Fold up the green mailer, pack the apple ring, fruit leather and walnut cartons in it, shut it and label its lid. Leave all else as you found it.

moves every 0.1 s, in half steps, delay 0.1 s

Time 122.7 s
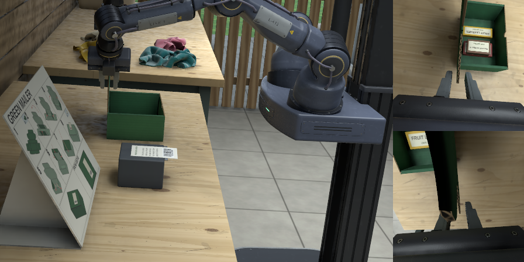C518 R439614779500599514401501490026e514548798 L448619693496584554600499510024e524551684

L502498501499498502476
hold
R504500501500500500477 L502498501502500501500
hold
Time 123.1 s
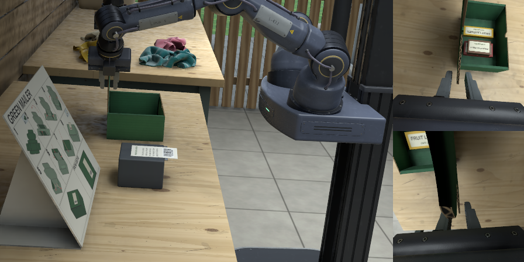C518 R439614779499599513401501490023e514548798 L448619693495584554599499511024e524550685

hold
L504498501
hold
hold
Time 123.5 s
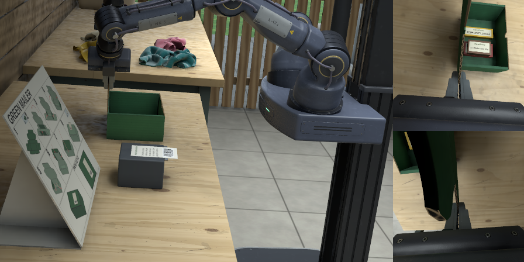C518 R439614779499599513401501490002e514548798 L448619693495584555599499510002e524550684

hold
hold
R512498501500514500500 L509498502498484499500e508478513
R522498501500532500500 L516498505498468499500e523448522
R531498498502552501500 L526498509498448499500e540422530
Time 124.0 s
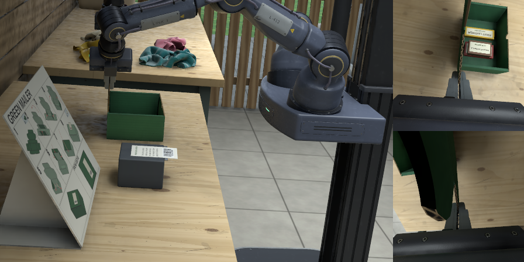C518 R440614779500599513400501493002e514547798 L448619693493584554599499514002e525548685

R536498495502566501500 L532498514498436499500e551414535
R541498488501574498500 L533498519498428499500e557418545
R542498484501576498500 L532498524498426499500e555430551
R541500478502576501500 L529498529500424500500e553440557
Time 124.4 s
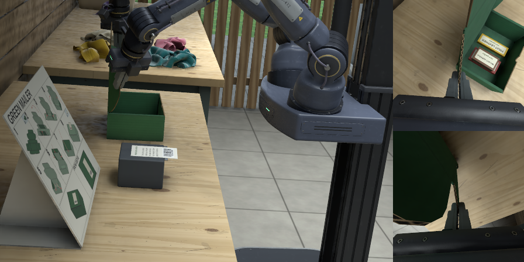C518 R448614778506599512410501543002e516543799 L455619696467584544580500560002e536530692

R539500474500578503500 L529500531499424502500e550450564
R534502471499576504500 L523500532500426503500e542466571
R531502468499572504500 L519502534502430504500e534480582
R529504467496570509500 L515504536501430508500e527490587
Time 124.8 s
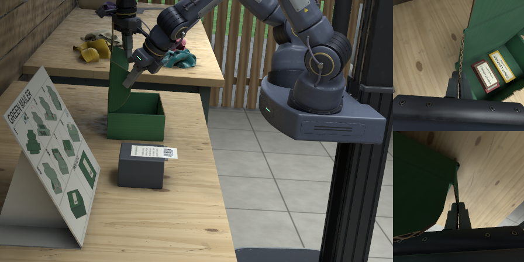C518 R455614772509599507446499584002e519538798 L460619702447583520536501593002e547519704

R530508470493564512500 L514506535502438514500e521498575
R524508478495548514500 L513508527504456515500e510496520
R518508486495530514500 L514514515502472514500e495494446
R516510489495520514500 L512512511500480513500e486496395
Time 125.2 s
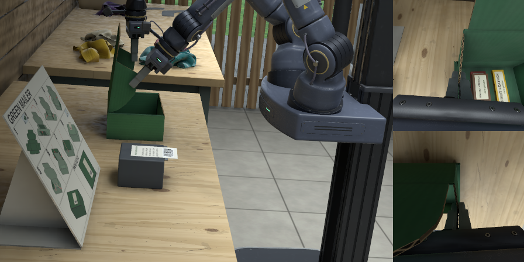C518 R460616767502600501483499598002e525531798 L463621707436577497497501600002e552517716

R517510490495520514500 L513510510502482514500e483506412
R520512493494516518500 L515514506501486516500e476518435
R527520500495508526500 L519520504498492526500e466528445
R529528504497502535500 L523526502497498535500
